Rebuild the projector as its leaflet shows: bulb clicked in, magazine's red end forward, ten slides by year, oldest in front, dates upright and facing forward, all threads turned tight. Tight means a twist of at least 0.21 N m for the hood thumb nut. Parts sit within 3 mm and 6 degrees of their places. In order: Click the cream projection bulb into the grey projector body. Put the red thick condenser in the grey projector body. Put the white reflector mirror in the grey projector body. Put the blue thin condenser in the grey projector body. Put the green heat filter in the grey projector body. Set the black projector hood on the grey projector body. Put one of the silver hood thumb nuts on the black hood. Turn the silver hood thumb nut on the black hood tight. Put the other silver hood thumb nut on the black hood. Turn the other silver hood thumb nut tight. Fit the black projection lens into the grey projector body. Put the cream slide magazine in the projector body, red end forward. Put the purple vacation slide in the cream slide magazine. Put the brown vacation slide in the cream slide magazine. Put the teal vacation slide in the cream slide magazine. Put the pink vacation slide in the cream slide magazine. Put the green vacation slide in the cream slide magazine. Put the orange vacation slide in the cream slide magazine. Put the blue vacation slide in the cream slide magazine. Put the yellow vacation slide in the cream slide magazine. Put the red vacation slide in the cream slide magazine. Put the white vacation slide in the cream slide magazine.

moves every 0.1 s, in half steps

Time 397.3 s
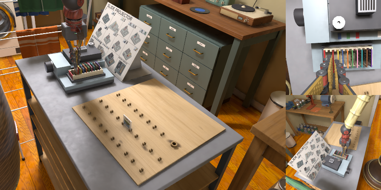C536 R434639494497600506584499555002e416482435

R496506503494500495500
R496506500494500495500
R498504499
R499504497
R499504497
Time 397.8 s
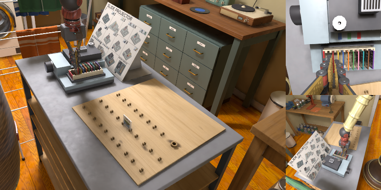C536 R434641495501600502584499555002e414484438

R499504497
hold
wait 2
R499496497500500500510
R499496497500500500506
hold
